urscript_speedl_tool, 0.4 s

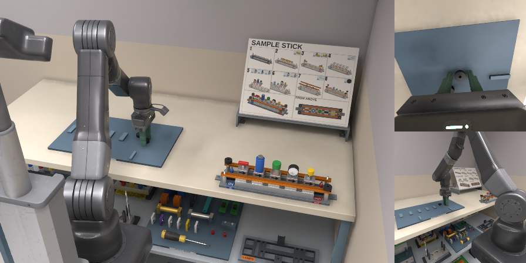R -205 909 1358, 0 100 0, -27 0 -96, 37. Base. Camera 933, -1 54 84, 100 1 0

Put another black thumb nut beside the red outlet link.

speedl(in_tool([0.001, -0.001, -0.001, 0.00, 0.00, 0.00]), a=5)
rq_move(226)
set_base([0.000, 0.000, 0.000])
